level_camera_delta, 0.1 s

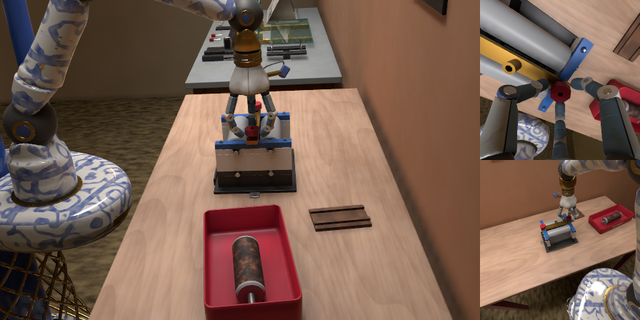R -2 475 1116, 0 100 -1, -4 -1 -100, 42, tips 0 -29 146, 25 14 147, -25 14 146. Base. Camera 627, -3 44 90, 100 6 0

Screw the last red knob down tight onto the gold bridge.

R500500500500443500499t500500500i500501500m500500500
